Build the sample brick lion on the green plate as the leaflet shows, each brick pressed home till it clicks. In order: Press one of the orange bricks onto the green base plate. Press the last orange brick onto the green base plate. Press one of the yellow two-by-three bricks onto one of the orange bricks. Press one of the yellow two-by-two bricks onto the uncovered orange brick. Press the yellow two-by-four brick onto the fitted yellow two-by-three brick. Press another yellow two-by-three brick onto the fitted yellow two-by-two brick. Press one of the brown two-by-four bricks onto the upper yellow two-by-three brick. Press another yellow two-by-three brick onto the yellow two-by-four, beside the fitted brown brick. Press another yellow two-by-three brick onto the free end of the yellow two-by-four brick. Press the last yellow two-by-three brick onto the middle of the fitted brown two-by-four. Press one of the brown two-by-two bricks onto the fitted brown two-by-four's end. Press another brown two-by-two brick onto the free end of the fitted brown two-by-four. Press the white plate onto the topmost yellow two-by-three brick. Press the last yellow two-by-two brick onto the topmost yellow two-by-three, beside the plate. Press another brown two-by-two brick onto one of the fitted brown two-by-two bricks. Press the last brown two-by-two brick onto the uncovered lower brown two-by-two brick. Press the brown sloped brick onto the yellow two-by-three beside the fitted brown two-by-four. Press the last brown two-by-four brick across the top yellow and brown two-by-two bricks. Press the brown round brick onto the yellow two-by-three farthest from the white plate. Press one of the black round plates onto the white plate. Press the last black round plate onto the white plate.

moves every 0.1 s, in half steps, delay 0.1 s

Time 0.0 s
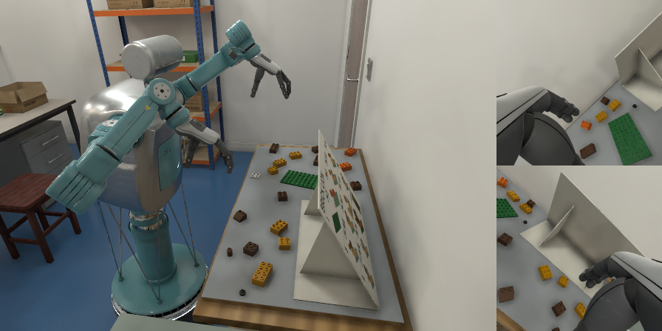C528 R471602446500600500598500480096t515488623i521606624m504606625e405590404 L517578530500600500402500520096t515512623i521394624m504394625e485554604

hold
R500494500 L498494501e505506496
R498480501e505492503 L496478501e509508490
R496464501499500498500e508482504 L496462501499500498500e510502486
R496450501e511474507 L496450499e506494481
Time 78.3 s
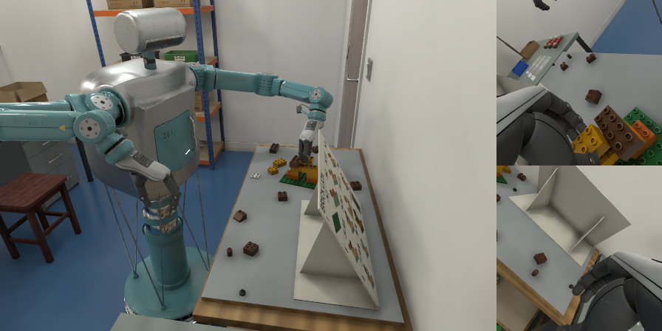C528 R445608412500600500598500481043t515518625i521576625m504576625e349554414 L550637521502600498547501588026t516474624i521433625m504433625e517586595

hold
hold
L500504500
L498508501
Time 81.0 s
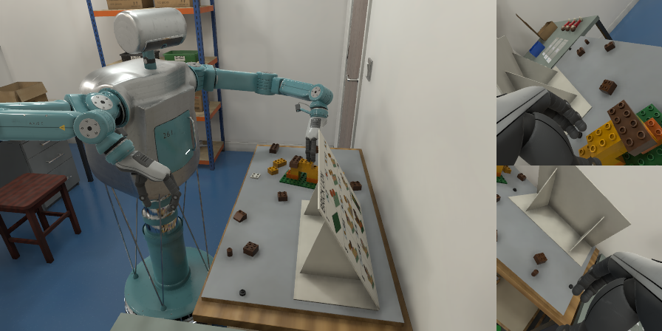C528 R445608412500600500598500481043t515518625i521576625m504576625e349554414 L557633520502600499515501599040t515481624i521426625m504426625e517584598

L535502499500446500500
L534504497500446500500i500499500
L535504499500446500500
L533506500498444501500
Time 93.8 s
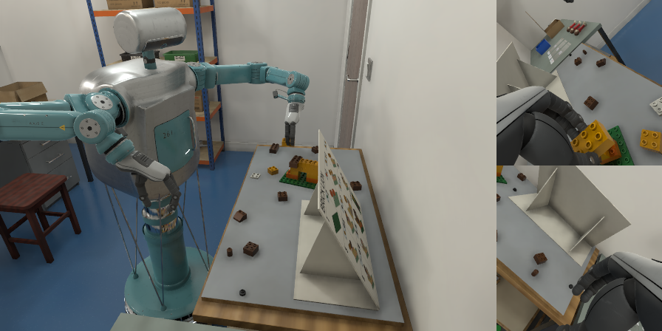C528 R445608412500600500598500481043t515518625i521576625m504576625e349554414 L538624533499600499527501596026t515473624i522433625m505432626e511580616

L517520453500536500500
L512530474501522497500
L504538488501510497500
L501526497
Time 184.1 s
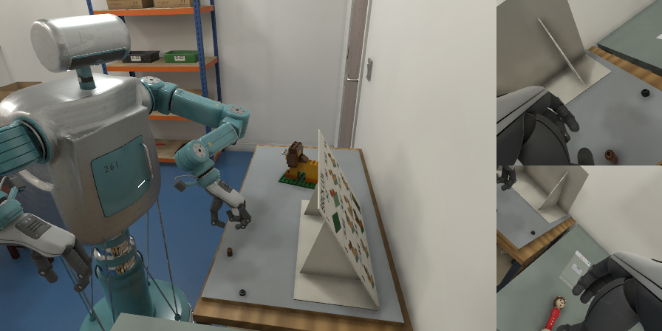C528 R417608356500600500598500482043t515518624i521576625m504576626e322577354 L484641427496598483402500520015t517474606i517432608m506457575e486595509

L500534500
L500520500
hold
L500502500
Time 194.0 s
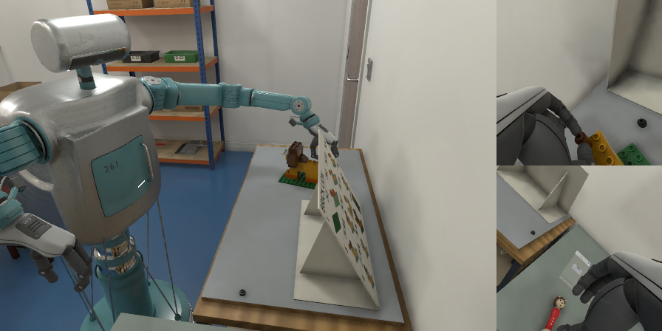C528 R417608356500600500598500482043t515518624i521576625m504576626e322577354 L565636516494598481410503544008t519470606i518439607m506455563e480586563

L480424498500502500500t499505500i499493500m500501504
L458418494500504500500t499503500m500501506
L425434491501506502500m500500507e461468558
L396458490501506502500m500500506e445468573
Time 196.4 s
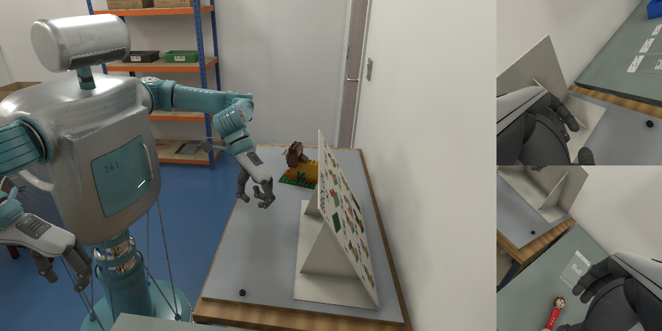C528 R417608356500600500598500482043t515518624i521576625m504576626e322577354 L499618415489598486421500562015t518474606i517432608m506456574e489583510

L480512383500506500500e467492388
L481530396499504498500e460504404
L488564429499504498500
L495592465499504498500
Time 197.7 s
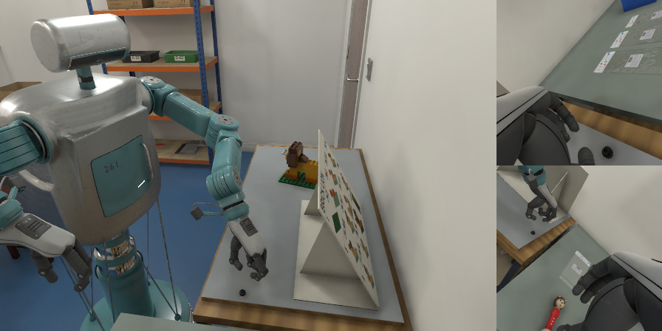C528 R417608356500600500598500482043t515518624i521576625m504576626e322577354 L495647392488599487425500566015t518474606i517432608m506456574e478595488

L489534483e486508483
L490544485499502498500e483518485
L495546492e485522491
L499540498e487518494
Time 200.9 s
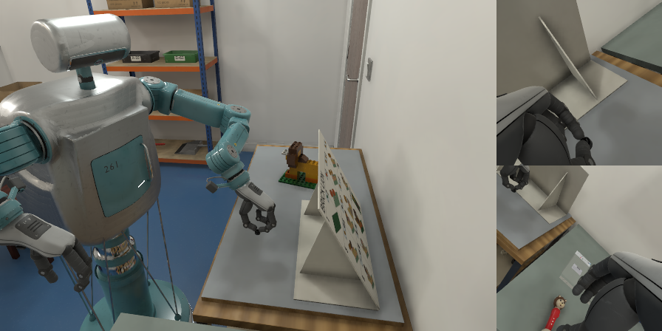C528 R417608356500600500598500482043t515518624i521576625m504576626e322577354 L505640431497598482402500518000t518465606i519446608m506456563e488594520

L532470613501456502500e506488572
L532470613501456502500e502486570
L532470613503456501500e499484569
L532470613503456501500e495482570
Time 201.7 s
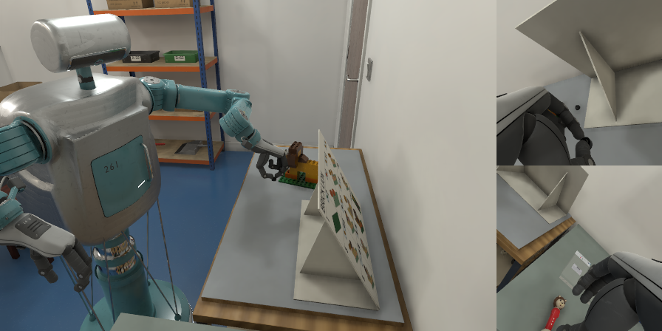C528 R417608356500600500598500482043t515518624i521576625m504576626e322577354 L519627479508598483411499455000t518465606i519446608m506455563e486588550

L531470611503458501500
L531470611501458502500
L532470610500458500500e477478553
L531472604500458500500e479476545
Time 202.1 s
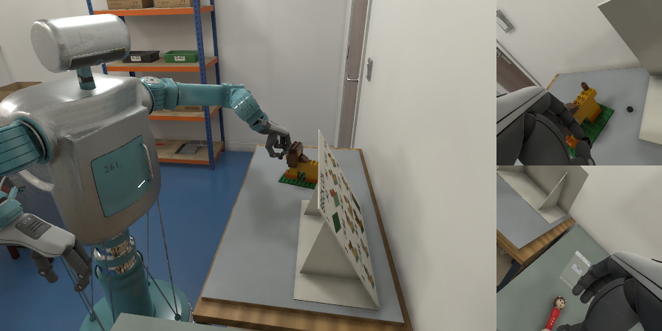C528 R417608356500600500598500482043t515518624i521576625m504576626e322577354 L526621503512598487429499429000t518465606i519446608m506455563e481584562

L528476596500462500500e480480536
L523488585502468499500e481488533
L520500573503472501500
L514516548501482502500
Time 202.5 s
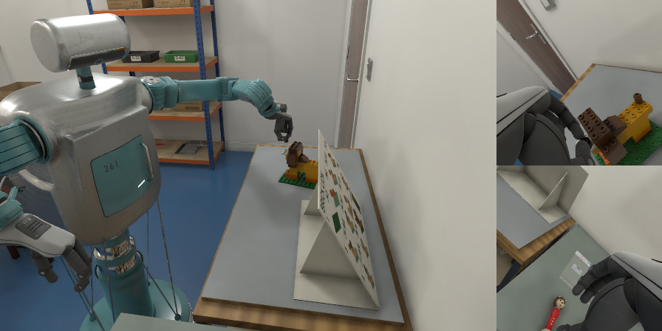C528 R417608356500600500598500482043t515518624i521576625m504576626e322577354 L532617525515598491452499412000t518465606i519446608m506455563e477581569

L509526525500492500500
L502522511
hold
hold
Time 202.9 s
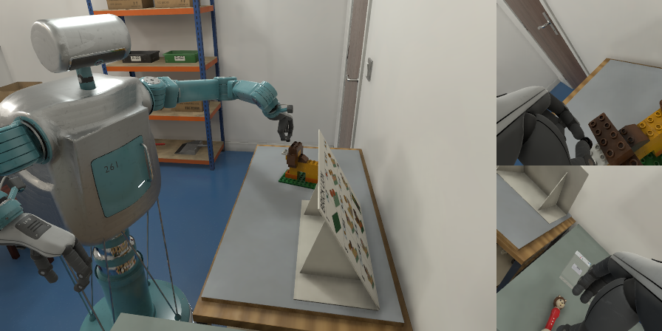C528 R417608356500600500598500482043t515518624i521576625m504576626e322577354 L533621528515598492456499410000t518465606i519446608m506455563e476582571

hold
hold
L501506497
L498514494502500499500
L500524496
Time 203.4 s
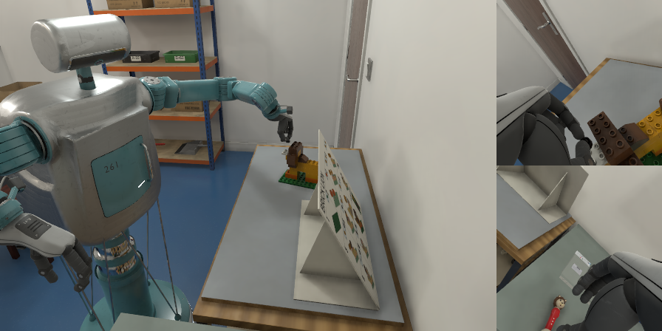C528 R417608356500600500598500482043t515518624i521576625m504576626e322577354 L533622528516598492456500410000t518465606i519446608m506455563e476582570

L501530497
L502536499
L504538500
L504524500
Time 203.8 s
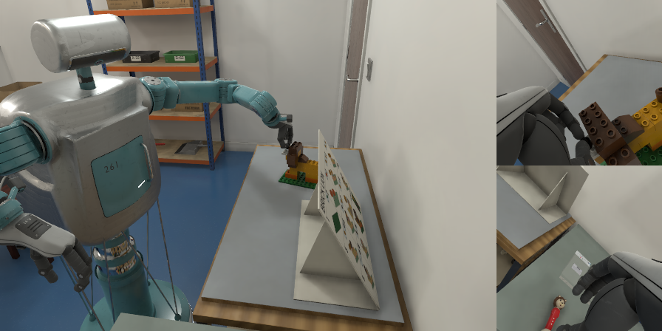C528 R417608356500600500598500482043t515518624i521576625m504576626e322577354 L534630527516598492456500410000t518465606i519446608m506455563e476585570

L500510500
hold
hold
L502500499
L502502499
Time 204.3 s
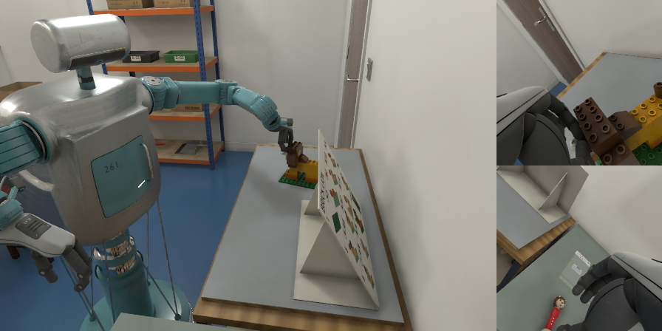C528 R417608356500600500598500482043t515518624i521576625m504576626e322577354 L534631527516598492456500410000t518465606i519446608m506455563e476586570

L502504499
L500508500
hold
hold
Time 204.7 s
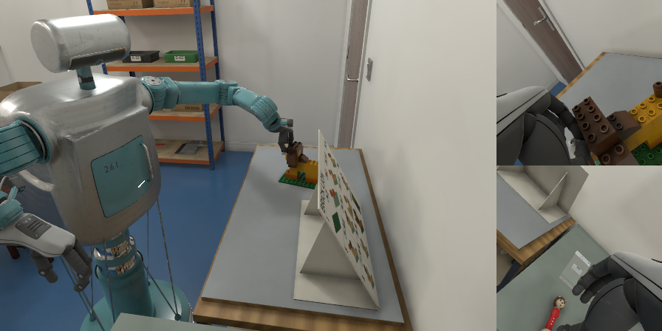C528 R417608356500600500598500482043t515518624i521576625m504576626e322577354 L534632527516598492456500410000t518465606i519446608m506455563e476586570

L500508500
L500510500
hold
hold
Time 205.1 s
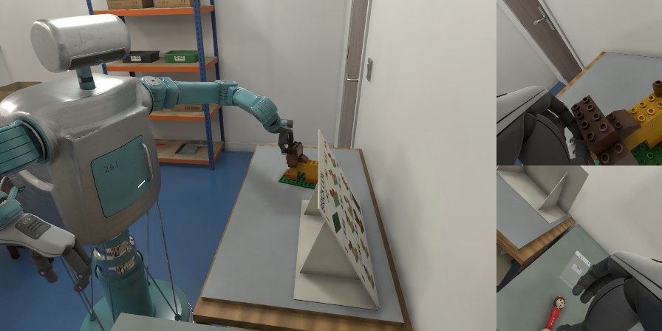C528 R417608356500600500598500482043t515518624i521576625m504576626e322577354 L534632527516598492456500410000t517465606i519446608m506455563e476586570

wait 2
Lt501497499
Lt500499500i500501500
L500502500t500501500i500499500
L500500500t500502500i500498500
L500494500t500503500i500497500
L496474498500502500500t500504500i499494500m500500502
L491454494500506500500t500504500i499493500m500501506
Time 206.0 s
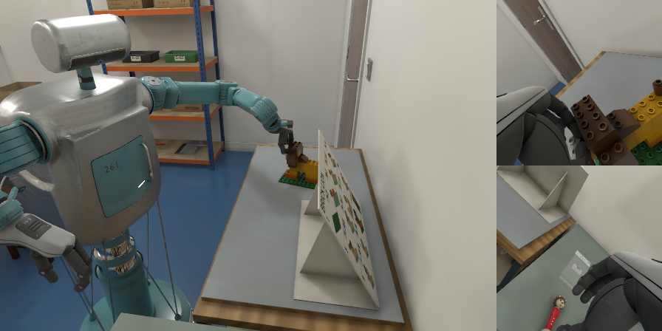C528 R417608356500600500598500482043t515518624i521576625m504576626e322577354 L534631527516598492455500410004t517468606i519444608m506455563e476585570

L481448486500518500500t500501500i499494500m500502507
L471448476500532500500t500501500i499496500m500501507
L461450461500542500500t500504500i499494500m500500505e490472518
L466460446501550502500m500499504e496480509
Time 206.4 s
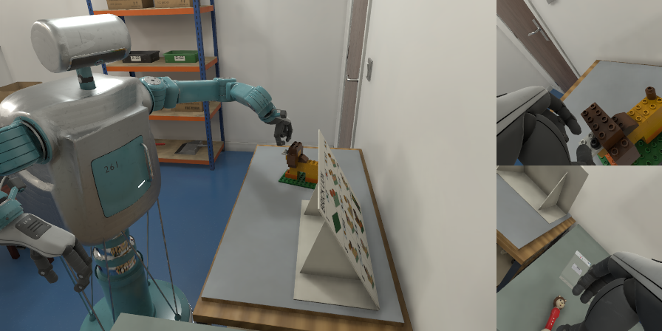C528 R417608356500600500598500482043t515518624i521576625m504576626e322577354 L529620523515598490441500419009t517471606i518436608m506457571e475581573

L505492440501554502500e504496495
L548526441498554501500
L571546452498554501500
L578552459500554500500
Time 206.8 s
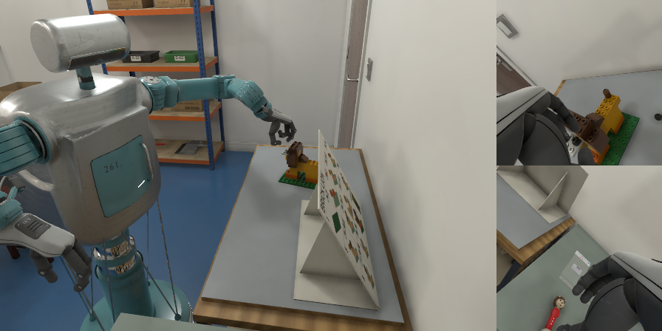C528 R417608356500600500598500482043t515518624i521576625m504576626e322577354 L532621511509599485415500448016t517474606i517432608m506456574e476582571

L582554462499556498500
L582556464499556498500
L580556466499554498500
L576554466499552498500
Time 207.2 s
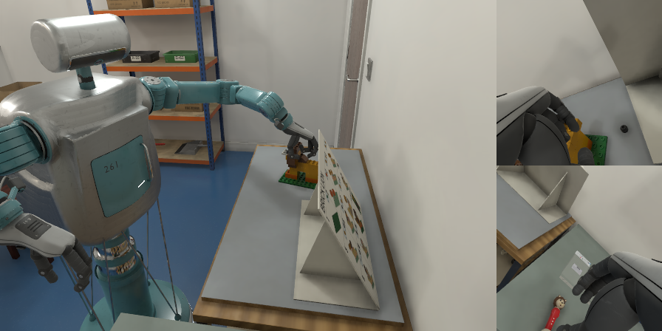C528 R417608356500600500598500482043t515518624i521576625m504576626e322577354 L548632502502599483401499487016t517474606i517432608m506456574e479586565

L564552471499546498500
L550550478499536498500e517512460
L535548487499524498500
L520542494499512498500
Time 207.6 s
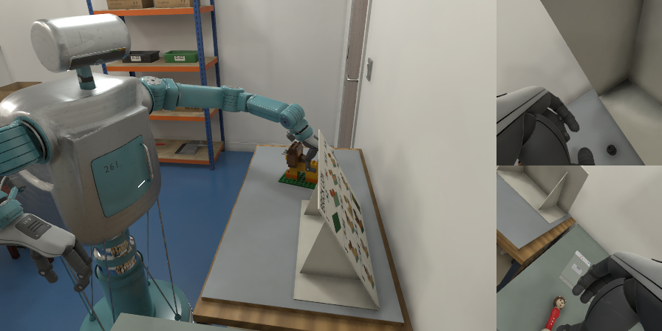C528 R417608356500600500598500482043t515518624i521576625m504576626e322577354 L561643496497599483402500519016t517474606i517432608m506456574e483590556

L506528498
hold
hold
hold
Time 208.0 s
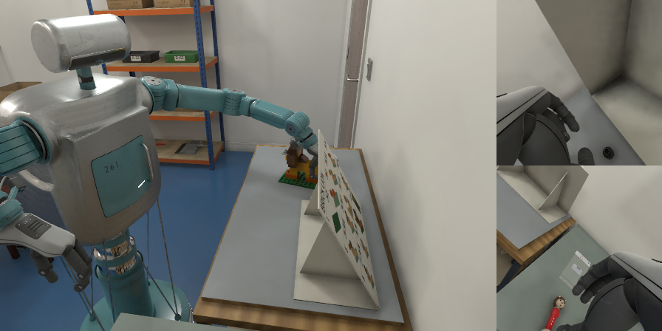C528 R417608356500600500598500482043t515518624i521576625m504576626e322577354 L562647496497598483402500521016t517474606i517432608m506456574e483591555

L500518488
L498534478
L497546481
L499546491
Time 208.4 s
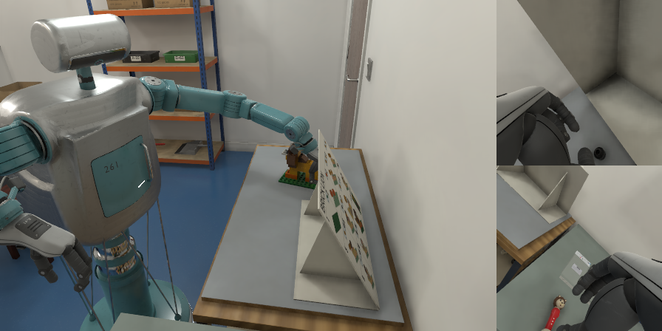C528 R417608356500600500598500482043t515518624i521576625m504576626e322577354 L562653493497598483402500521016t517474606i517432608m506456574e484594552

L501542497
L502532499t500497500i500503500
L500518500t500495500i500505500
hold
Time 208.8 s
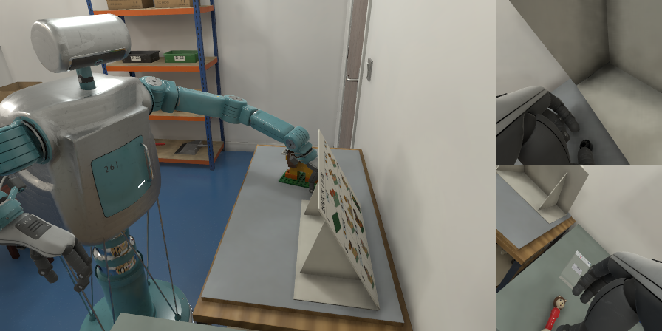C528 R417608356500600500598500482043t515518624i521576625m504576626e322577354 L562660492497599483402500520011t517471606i517435608m506456574e483597550

Li501505500
Lt500498500i501505500
Li501505500
Lt500498500i500505500
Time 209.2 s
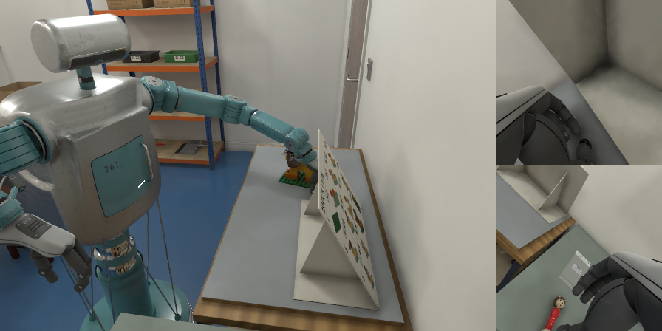C528 R417608356500600500598500482043t515518624i521576625m504576626e322577354 L562660492497599483402500520005t517469606i519441608m506456574e483597550

Lt500497500i500505500
Lt500496500i500505500
Lt500496500i501505500
Li500505499
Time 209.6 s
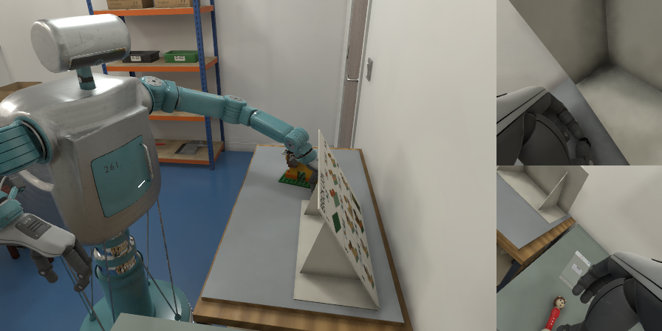C528 R417608356500600500598500482043t515518624i521576625m504576626e322577354 L562660492497598483402500520000t517466607i519445609m506456574e483597550

Lt500500499i500502498
Lt501498498i501503497m500500498
Lm500500497
Lt501496498i501504498m500500497
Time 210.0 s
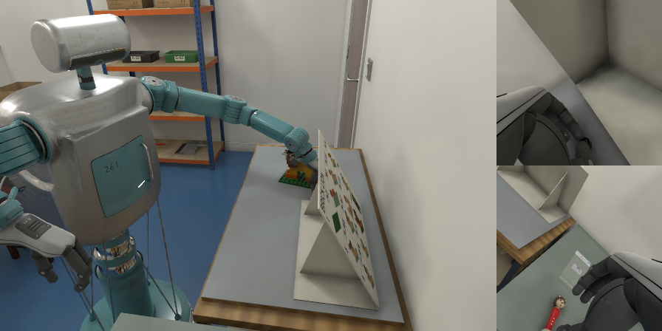C528 R417608356500600500598500482043t515518624i521576625m504576626e322577354 L562660492497599483402500520000t518466606i519446608m507456572e483597550

Lt500497499i500503499m500500497
L500498500t500498499m500500497
L497478502500498500500i500502499m500500497
L493456507500492500500
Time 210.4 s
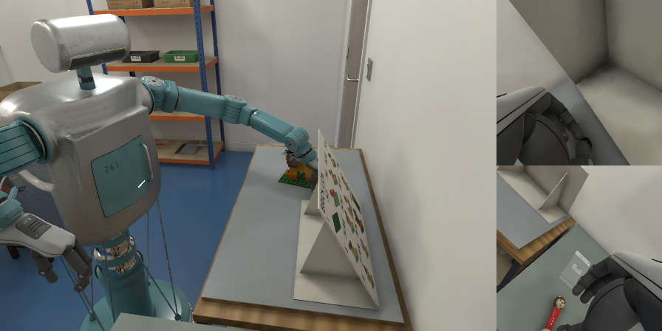C528 R417608356500600500598500482043t515518624i521576625m504576626e322577354 L561658492497598483402500520000t518466607i519446608m507456568e483596551

L484444515500480500500
L471442521498468501500
L460436530500458500500
L453430537500452500500
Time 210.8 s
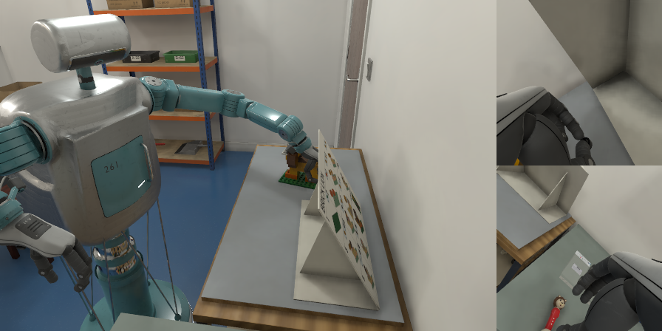C528 R417608356500600500598500482043t515518624i521576625m504576626e322577354 L556645497501598482400500499000t518466606i519446608m507456568e481592559

L448428541501448502500t500497498i500503498e487466539
L444428543501444502500t500496498m500500499
L443428544501444502500i501504498m500500498
L443428544501444502500m500500497
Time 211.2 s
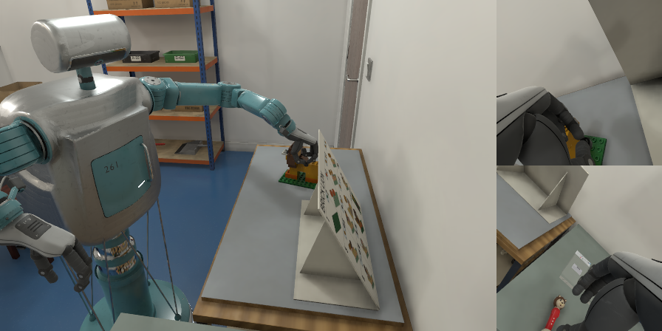C528 R417608356500600500598500482043t515518624i521576625m504576626e322577354 L545630506508598484408501460000t518465606i519446608m507456567e479586566

L446430549499446503500m500500497
L451436557499446503500m500499498
L467450571501446502500m500499498
L482468580501446502500
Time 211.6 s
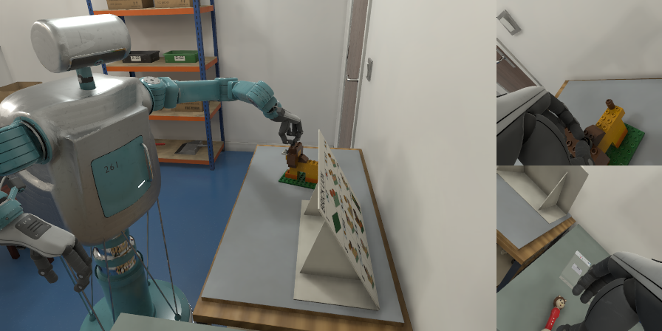C528 R417608356500600500598500482043t515518624i521576625m504576626e322577354 L535615521515598488435501424000t517465606i519446608m507455563e477581570

L498492575501452502500
L507514562501462502500
L506532539501476502500
L503538519501488502500t500498499i500503499m500501501
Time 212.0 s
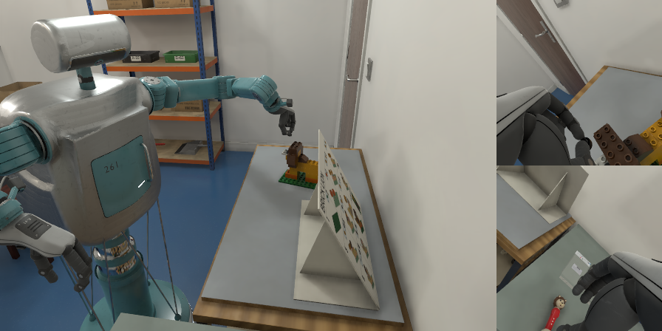C528 R417608356500600500598500482043t515518624i521576625m504576626e322577354 L535619532516598492455500411000t517465606i519446608m507455563e475582572

L502526506i500502499m500501503
Lm500501504
hold
hold
